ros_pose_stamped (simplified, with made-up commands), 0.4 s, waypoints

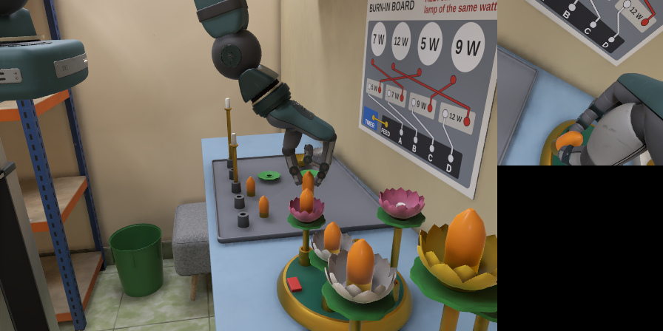R 552 -166 939, 1 0 -100, 94 -35 1, 8, tips 16 29 124, 16 59 126, 7 45 63. Base. Camera 371 -736 1193, 13 92 -36, 99 -15 -3
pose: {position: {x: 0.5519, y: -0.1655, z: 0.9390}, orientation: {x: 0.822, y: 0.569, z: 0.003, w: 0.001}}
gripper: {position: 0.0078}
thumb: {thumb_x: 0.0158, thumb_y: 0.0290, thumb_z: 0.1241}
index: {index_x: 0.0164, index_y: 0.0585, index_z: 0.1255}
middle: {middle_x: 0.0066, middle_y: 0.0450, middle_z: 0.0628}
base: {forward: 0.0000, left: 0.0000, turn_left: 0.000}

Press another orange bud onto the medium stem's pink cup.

pose: {position: {x: 0.6026, y: -0.2963, z: 1.0205}, orientation: {x: 0.866, y: 0.501, z: 0.002, w: 0.001}}
gripper: {position: 0.0000}
thumb: {thumb_x: 0.0173, thumb_y: 0.0448, thumb_z: 0.1192}
index: {index_x: 0.0187, index_y: 0.0424, index_z: 0.1195}
middle: {middle_x: 0.0065, middle_y: 0.0446, middle_z: 0.0632}
